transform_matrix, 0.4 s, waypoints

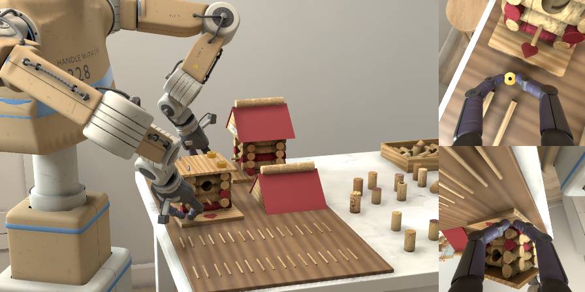R 292 36 36, 6 66 -75, -100 8 0, 4, tips 0 -11 146, 0 10 147. L 268 384 25, 30 37 -88, 79 -62 0, 16, tips 0 13 145, 0 -19 146. Base. Camera 706 -1444 658, -21 93 -29, 98 22 -1
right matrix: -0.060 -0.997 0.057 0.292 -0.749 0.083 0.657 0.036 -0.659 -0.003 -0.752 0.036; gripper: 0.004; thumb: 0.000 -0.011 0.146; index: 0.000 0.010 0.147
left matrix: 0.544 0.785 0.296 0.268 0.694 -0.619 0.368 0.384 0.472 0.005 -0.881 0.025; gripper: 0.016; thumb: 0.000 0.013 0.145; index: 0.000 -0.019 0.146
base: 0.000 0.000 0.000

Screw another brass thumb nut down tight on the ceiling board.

right matrix: -0.063 -0.997 0.054 0.291 -0.756 0.083 0.650 0.035 -0.652 0.000 -0.758 0.030; gripper: 0.008; thumb: 0.000 -0.014 0.147; index: 0.000 0.011 0.148
left matrix: 0.458 0.856 0.241 0.267 0.757 -0.517 0.400 0.379 0.467 -0.001 -0.884 0.041; gripper: 0.000; thumb: 0.000 -0.002 0.139; index: 0.000 0.004 0.137
